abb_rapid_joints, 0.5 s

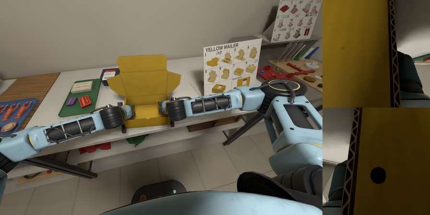R joints 85 42 -104 124 31 -80 7, 508 -123 43, 70 -6 -71, 8 100 0, 34, tips 19 -26 131, 19 24 130, -19 25 131, -19 -26 131. L joints 68 44 -87 121 27 -77 -8, 519 104 38, 70 -5 -71, 4 100 -3, 3, tips 18 13 129, 19 -6 127, -19 -8 128, -19 12 129. Torso joints 608. Base. Head -10 50. Camera 126 -14 503, 63 -12 -77, -18 -98 0
T_ROB_R: MoveAbsJ [85.4,42.3,-104.4,123.8,31.4,-79.8,7.3], vmax, fine, tool0;
T_ROB_R: g_MoveTo 34.2;
T_ROB_R: Set_thumb [18.7,-26.5,130.7];
T_ROB_R: Set_index [18.6,24.0,130.4];
T_ROB_R: Set_middle [-18.6,24.5,130.5];
T_ROB_R: Set_ring [-18.6,-26.2,130.9];
T_ROB_L: MoveAbsJ [68.0,43.8,-86.9,121.3,26.6,-77.0,-7.9], vmax, fine, tool0;
T_ROB_L: g_MoveTo 3.3;
T_ROB_L: Set_thumb [18.2,13.1,128.7];
T_ROB_L: Set_index [18.6,-6.4,127.4];
T_ROB_L: Set_middle [-18.6,-8.0,127.9];
T_ROB_L: Set_ring [-18.6,11.5,128.8];
Set_torso [608.0];
Set_base [0.0,0.0,0.0];
Set_head [-10.4,50.3];

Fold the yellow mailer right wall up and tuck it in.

T_ROB_R: MoveAbsJ [88.1,43.8,-101.1,125.4,38.7,-80.9,4.0], vmax, fine, tool0;
T_ROB_R: g_MoveTo 35.8;
T_ROB_R: Set_thumb [18.8,-26.2,130.6];
T_ROB_R: Set_index [18.6,25.3,131.1];
T_ROB_R: Set_middle [-18.6,25.1,130.6];
T_ROB_R: Set_ring [-18.6,-25.9,130.9];
T_ROB_L: MoveAbsJ [67.0,44.1,-87.9,121.3,22.9,-75.8,-6.5], vmax, fine, tool0;
T_ROB_L: g_MoveTo 0.0;
T_ROB_L: Set_thumb [18.3,-3.5,120.5];
T_ROB_L: Set_index [18.6,15.1,113.4];
T_ROB_L: Set_middle [-18.6,15.8,112.6];
T_ROB_L: Set_ring [-18.6,-13.6,113.9];
Set_base [0.0,-0.1,0.0];
